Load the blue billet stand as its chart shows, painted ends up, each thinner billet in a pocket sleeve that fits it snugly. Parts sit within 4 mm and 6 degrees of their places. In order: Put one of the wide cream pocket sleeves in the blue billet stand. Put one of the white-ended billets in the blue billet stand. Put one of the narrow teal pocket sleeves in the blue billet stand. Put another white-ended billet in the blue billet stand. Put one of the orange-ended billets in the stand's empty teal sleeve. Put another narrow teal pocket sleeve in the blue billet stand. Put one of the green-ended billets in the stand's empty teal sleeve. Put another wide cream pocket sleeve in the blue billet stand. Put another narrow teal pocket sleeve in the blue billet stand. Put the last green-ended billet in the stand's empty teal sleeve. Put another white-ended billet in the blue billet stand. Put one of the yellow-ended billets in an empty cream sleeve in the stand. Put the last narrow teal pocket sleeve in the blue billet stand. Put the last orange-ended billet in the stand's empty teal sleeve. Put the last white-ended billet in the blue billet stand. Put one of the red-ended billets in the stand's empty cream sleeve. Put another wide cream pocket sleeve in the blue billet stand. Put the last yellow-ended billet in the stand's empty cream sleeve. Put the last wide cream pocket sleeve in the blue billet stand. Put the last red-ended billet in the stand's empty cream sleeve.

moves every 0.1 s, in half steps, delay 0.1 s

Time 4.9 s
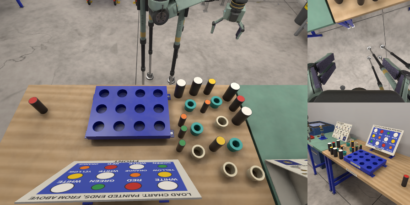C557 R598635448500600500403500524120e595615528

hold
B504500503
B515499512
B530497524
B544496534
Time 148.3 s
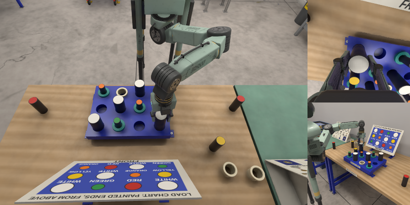C557 R512656332500600500402500480048e571610400

R500520503e504510499
R500506503e501502501
Re500498500
R499490501
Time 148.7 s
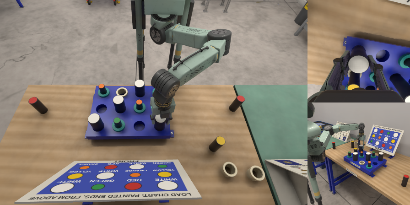C557 R512662332500600500402500480048e572612400

hold
hold
R500498503500500500515
R500498503500500500513
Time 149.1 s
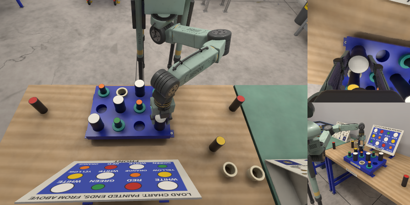C557 R512662332500600500402500480048e572612399

R501496501
R501496499
R500478500e496486504
R500456503e493476507
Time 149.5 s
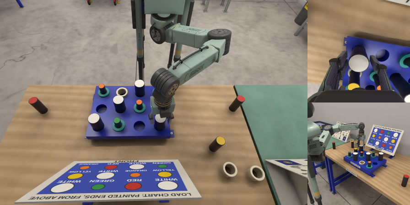C557 R512660332500600500402500480062e571611400

R504446510e496474513
R508452520e505476520
R519466546
R531478573500498500500
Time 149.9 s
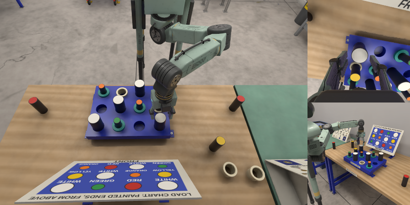C557 R513650335500600500402500480062e572606404

R542492590
R549498594e562496582
R555504594503498500500e559500587
R559508590e555506589
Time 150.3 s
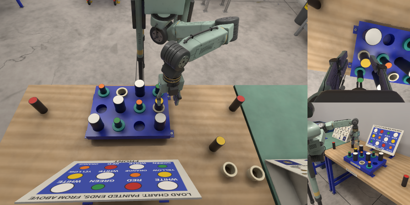C557 R522649353500600499402500479062e585605420

R565510587503498500500
R569510580501498501500
R579510573503496500500
R587510566e540528595
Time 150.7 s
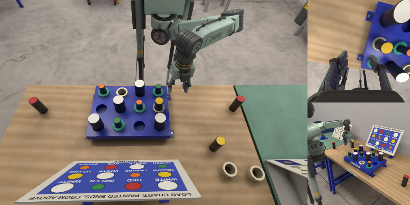C557 R535650370500600499403499477062e596610439

R594510557501498499500e532530594
R598512547501498499500e528534590
R601510533e514516581
R603510520503496500500e503496575
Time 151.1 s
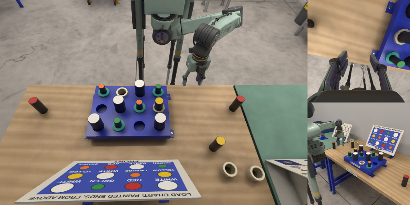C557 R555653381500600499403500476062e602615457

R606510506e502502554
R608510496e505514534
R606510486500498500500e507522516
R605510479e498498507
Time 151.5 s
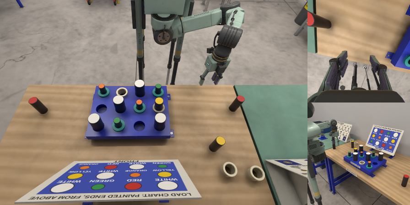C557 R577655382499600500403499474062e602617466

R602510470500498497500e493480496
R602508462500496497500e496486482
R600510456e502502465
R594510453e504512455
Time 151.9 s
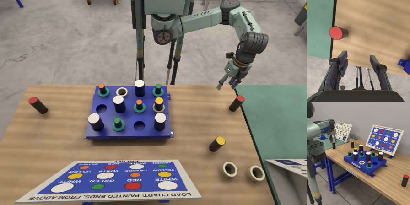C557 R598656375499600500404499472062e602616462

R580508456e501510455
R560506464e499506462
R534504478
hold
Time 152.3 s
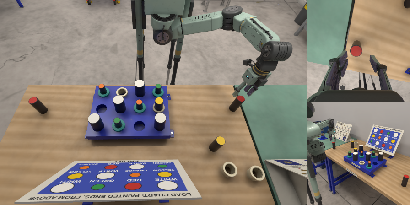C557 R613658368499600501404499472062e602617454

hold
hold
hold
hold
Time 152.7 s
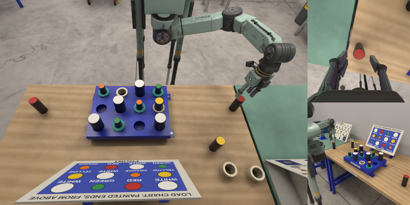C557 R613658367500600500404500472062e602617454

R499500499
R499500496
hold
hold
hold
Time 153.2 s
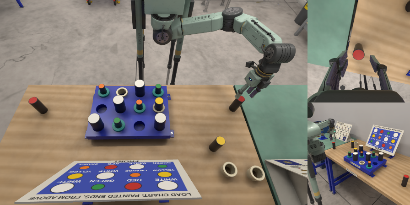C557 R613658366500600500404500472062e602617454

R500518500500498500494
R501538501
R503552500500500500500
R501554499e506520509
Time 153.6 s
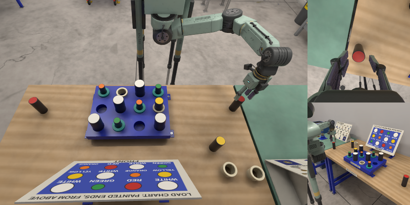C557 R613664366500600500404500471056e603621455

R499548499e504516507
R500532500e504516504
R500514500e503510503
R500506500
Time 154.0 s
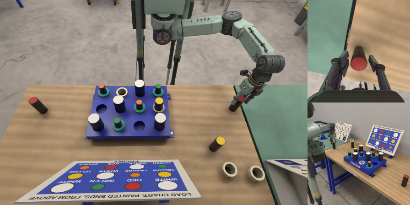C557 R613672366500600500404500471056e604624455

hold
hold
R500500500500500500473
hold
hold
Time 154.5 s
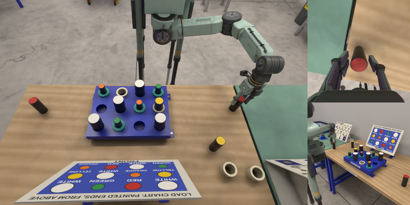C557 R613672366500600500404500471052e604624455

hold
hold
hold
hold
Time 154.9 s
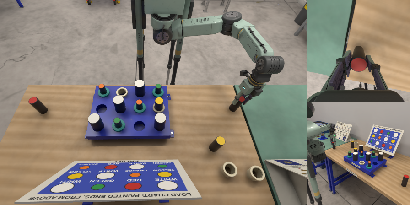C557 R613672366500600500404500471039e604624455

hold
R500486500
R499460501
R486430500
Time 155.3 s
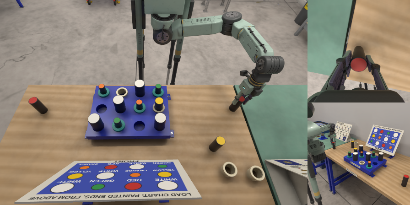C557 R613671366500600500404500471039e604623455

R466412502e487454496
R442412503e486452500
R422422506500502500500e486456503
R408442508500504500500e489466503
